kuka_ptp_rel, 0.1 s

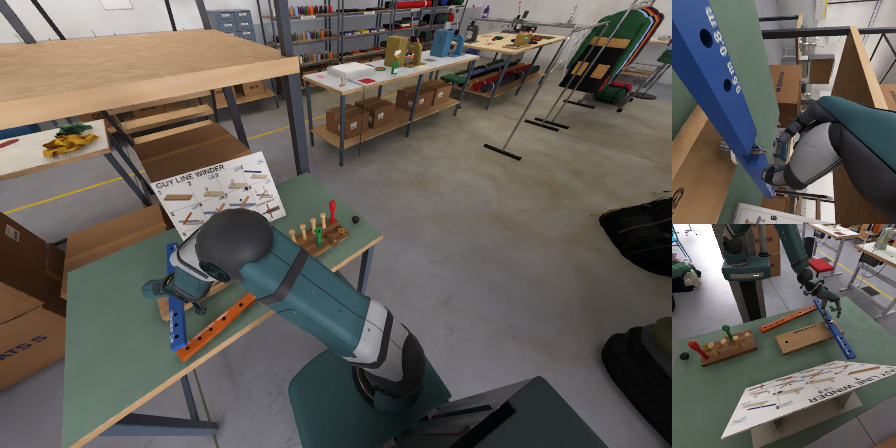R joints -45 42 104 -28 -53, 557 465 109, 73 4 -68, 9 98 16, 25, tips 15 19 124, 15 74 125, 6 43 74. Torso joints 651. Base. Head -25 47. Camera 12 139 753, 62 -30 -73, -43 -90 0

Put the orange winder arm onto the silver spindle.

PTP_REL {A1 0.52, A2 -0.14, A3 -0.70, A4 0.94, A5 3.55}
GRIP(21.5)
SET_thumb({thumb_x -0.1, thumb_y 3.3, thumb_z 0.0})
SET_index({index_x 0.8, index_y -3.7, index_z 0.3})
SET_middle({middle_x 0.7, middle_y -0.1, middle_z -1.0})
